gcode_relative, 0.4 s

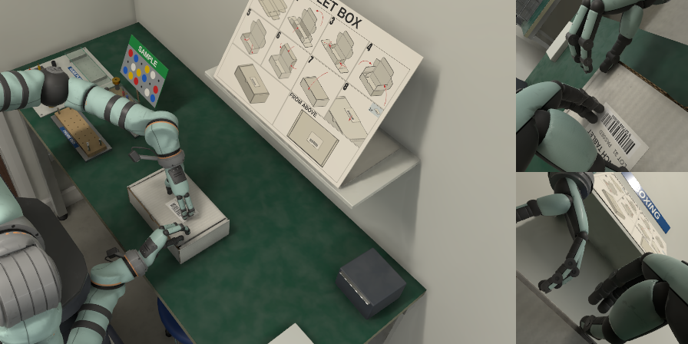R 398 -111 89, 88 -4 -47, 47 -2 88, 13, tips 13 27 104, 18 53 106, 4 53 105. L 445 -23 85, 0 9 -100, 8 99 9, 69, tips 13 1 105, 18 -83 105, 4 -80 105. Base. Camera 11 -763 1216, 45 47 -76, 77 -63 6

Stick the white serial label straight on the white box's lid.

T1 G91 G1 X-0.1 Y0.4 Z0.2 A0.0 B0.0 C0.0 S26.0
T1 M100 (thumb) 0.9 -1.1 0.0
T2 G91 G1 X16.8 Y56.7 Z-1.1 A0.0 B0.0 C0.0 S66.9
T2 M100 (index) 0.0 6.0 1.1
